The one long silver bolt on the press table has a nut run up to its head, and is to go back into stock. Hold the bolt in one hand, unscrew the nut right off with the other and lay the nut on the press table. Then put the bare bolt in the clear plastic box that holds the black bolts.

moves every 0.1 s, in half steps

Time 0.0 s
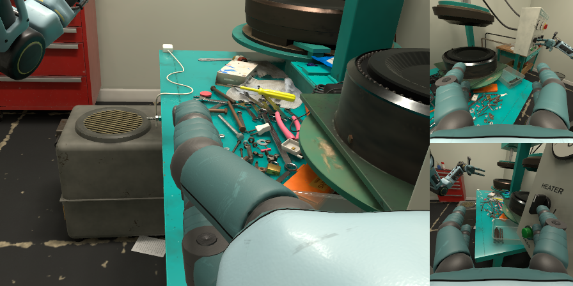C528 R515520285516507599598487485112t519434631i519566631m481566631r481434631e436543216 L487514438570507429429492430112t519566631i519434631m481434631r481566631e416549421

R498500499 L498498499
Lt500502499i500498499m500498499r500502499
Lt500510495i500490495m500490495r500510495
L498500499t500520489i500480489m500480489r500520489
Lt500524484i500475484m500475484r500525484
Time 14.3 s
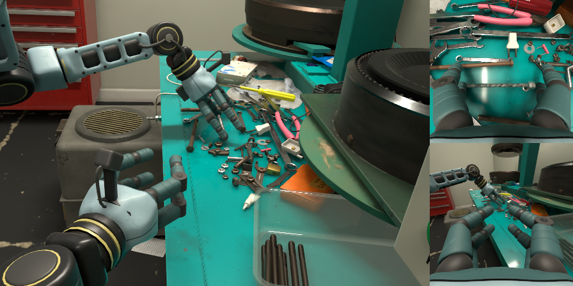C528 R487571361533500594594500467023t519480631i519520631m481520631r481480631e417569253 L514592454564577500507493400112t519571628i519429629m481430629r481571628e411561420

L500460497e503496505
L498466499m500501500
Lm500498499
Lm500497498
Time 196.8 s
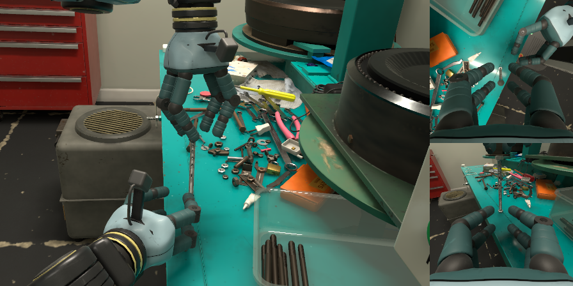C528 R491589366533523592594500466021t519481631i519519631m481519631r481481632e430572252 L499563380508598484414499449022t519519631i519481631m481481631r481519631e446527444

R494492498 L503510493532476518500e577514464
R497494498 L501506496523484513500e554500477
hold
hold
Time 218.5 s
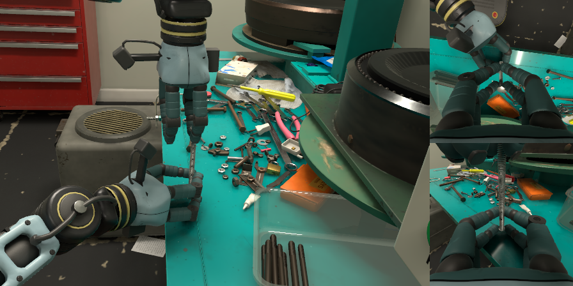C528 R497591383566523572574500433000t519494628i519507629m481513630r481488630e428572275 L492566382500600499473501596000t519505631i519492631m481489631r481510631e449521445

L500498497500486500500
L500498497
hold
hold
Rt500501500i500497499m500494498r500506498
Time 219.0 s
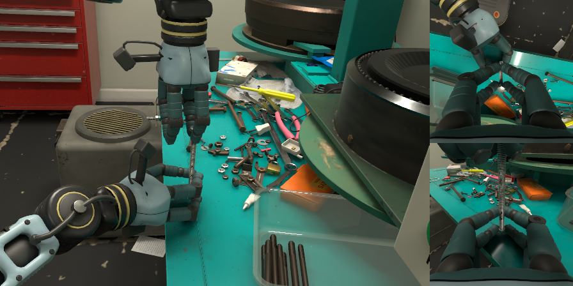C528 R497591383566523572574500432000t519494628i519507629m481513630r481488630e428572275 L493566382500600499469501595000t519505631i519492630m481489631r481510631e450521445

Rt500499500i500501500m500501500r500499500
Rt500498500i500502500m500502500r500498500
Rt500496500i500504500m500504500r500496500
Rt500496500i500504500m500504500r500496500
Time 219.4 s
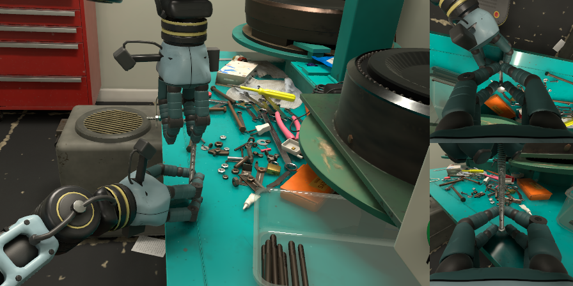C528 R497591383566523572574500432001t519492629i519509629m481514630r481486630e427572275 L493566382500600499469501595000t519505631i519492630m481489631r481510631e450521445

Li500503499
Rt500495501i500505501m500501500
Rt500494501i500505501
Rt500494502i500505502m500501501r500499501
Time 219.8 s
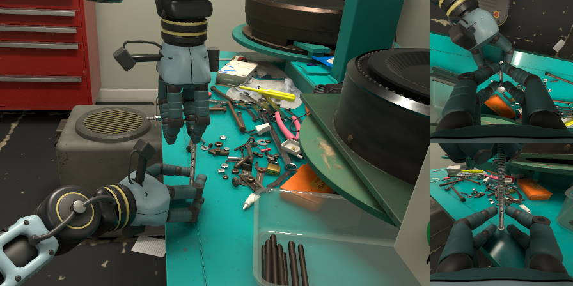C528 R497591383566522572574500432012t519486629i519514630m481518630r481483630e427572275 L493566382500600499469501595000t519505631i519492631m481489631r481510631e450521445

Ri500504501
Rr500499501 L498498503500528500500
R498498499500496500500r500499500 L497498510500574500500
R498498499500492500500t500499500 L498498516501616498500
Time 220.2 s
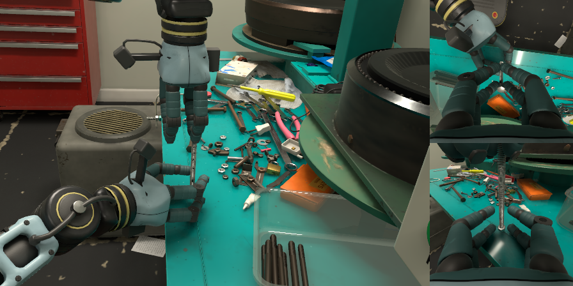C528 R497591383566522572574500433020t519482631i519518631m481519631r481482631e428572275 L492566383500600499482501598000t519505631i519492631m481489631r481510631e449520445

R500500497500490500500 L501498518501640498500
R500500497500488500500 L505498519501648498500
R500500497500488500500 L511498519503652500500
R500500497501488498500 L515498517503654500500
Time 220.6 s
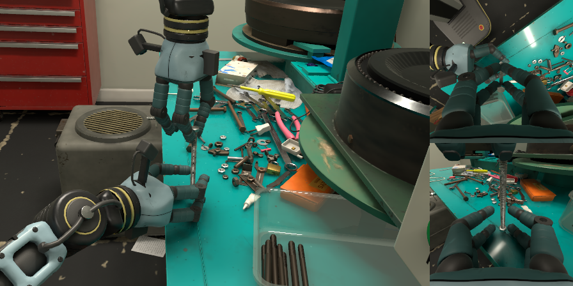C528 R497591383561523576578500437021t519481631i519518631m481519631r481482631e433574272 L493566386500600499556501583000t519505631i519492631m481489631r481510631e447519446

R500500497500488500500 L517500514503654500500
R500498497500488500500 L519500508501654498500
R500498497500488500500 L520498503500654500500
R500498497500488500500 L521498499500654500500e517496495
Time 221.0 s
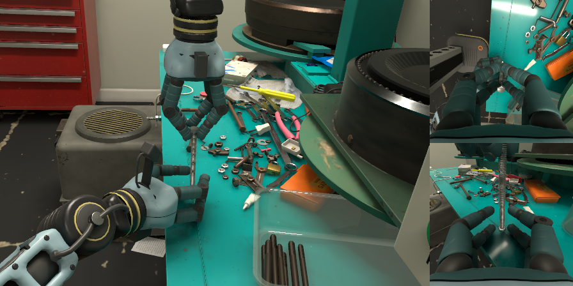C528 R497591383556523579582500442021t519481631i519518631m481519631r481481631e438574268 L496566388500600500599500515000t519505631i519492631m481489631r481510631e447519446

R500500497500488500500 L522498495501654498500
R500500497500488500500 L522498489501654498500
R498498499500488500500 L518498484501654498500
R498498499501488498500 L515498481501654498500
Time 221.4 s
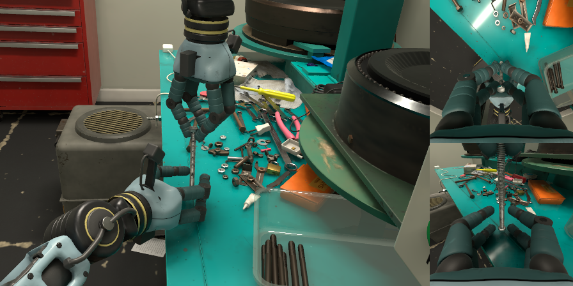C528 R497591383552523582585500447021t519481631i519518631m481519631r481481631e445575265 L500566387500600500583500445000t519505631i519492631m481489631r481510631e451519445

R500498497501488498500 L510498477501654498500
R500498497500488500500 L506498477501654498500
R500498497500488500500 L501498473500654500500
R500498497500488500500 L496498473500654500500
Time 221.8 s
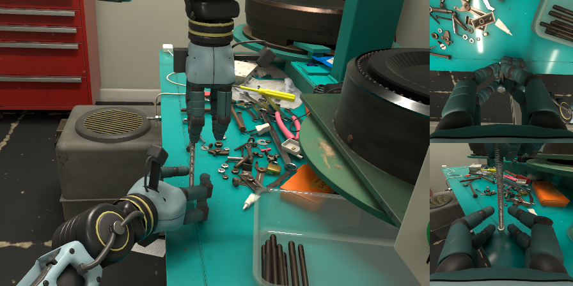C528 R497591383546522586588500453021t519481631i519518631m481519631r481481631e451574262 L502566384501600501504501400000t519505631i519492631m481489631r481510631e454520443

R498500499500488500500 L493498474500654500500i500504499
R500500497500490500500 L487498477500654500500e510492497
R500498497500490500500 L483500479500654500500
R500498497500488500500 L480500484500654500500i500504498
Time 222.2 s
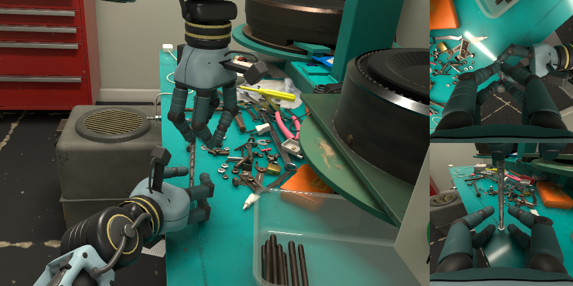C528 R497591383541522589591500458021t519481631i519518631m481519631r481481631e456574261 L500566380501600500429501430000t519505631i519492631m481489631r481510631e456520442

R500498497500488500500 L476500488500652500500
R498500499500488500500 L475498493500652500500
R500500497500488500500 L474498497500654500500
R500500497500488500500 L475498503501654498500
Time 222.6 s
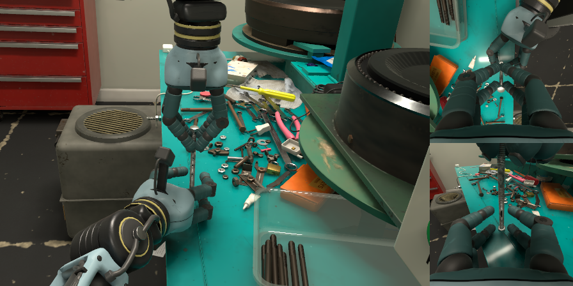C528 R497591383536522591593500463021t519481631i519518631m481519631r481481631e462572259 L497566379501600499400501495000t519505631i519492631m481489631r481510631e455519443

R500498497500488500500 L475498506501654498500
L481498508503624500500
R498500499500494500500 L486498504502580501500
hold
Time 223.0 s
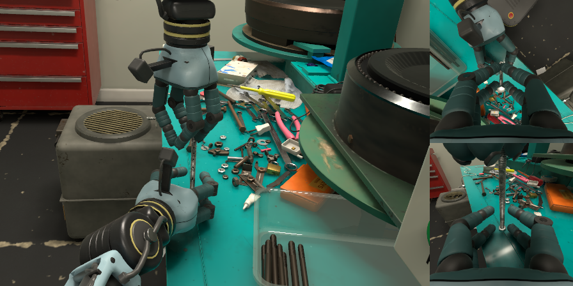C528 R497591383530522593595500469021t519481631i519518631m481519631r481481631e466570258 L494566380501600499428501569000t519505631i519492631m481489631r481510631e452518444

Li500503499
R500498497
hold
hold
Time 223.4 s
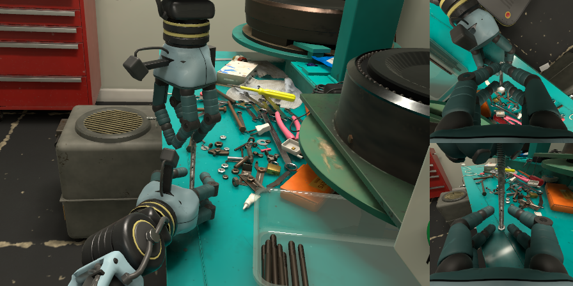C528 R497591383530523593595500470021t519481631i519518631m481519631r481481631e467570257 L493566380500600499432501573000t519505631i519492631m481489631r481510631e452518444

hold
Rt500501500i500499500m500498500r500501500
Rt500504500i500496500m500494500r500505500
hold
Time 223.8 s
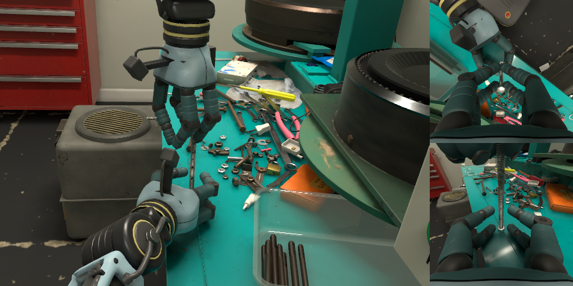C528 R497591383530523593595500470020t519482631i519518631m481518631r481482631e467570257 L493566380500600499432500573000t519505631i519492631m481489631r481510631e452518444

Rt500504500i500496500m500495500r500505500
Rt500501500i500499500m500498499r500501500
Rt500503499i500495498m500494497r500505498
Rt500506498i500490496m500488495r500511496
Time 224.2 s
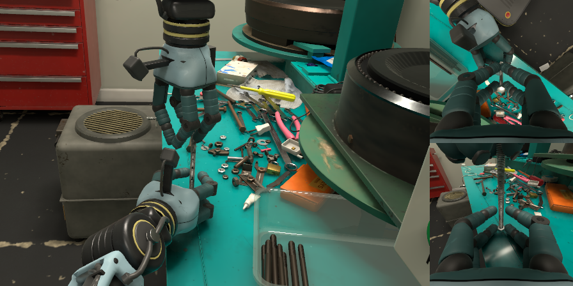C528 R497591383530523593595500470012t519486631i519514631m481513631r481486631e467570257 L493566380500600499432500573000t519505631i519492631m481489631r481510631e452518444

Rt500509496i500485494m500484493r500516493
hold
hold
Rt500503499i500494497
hold
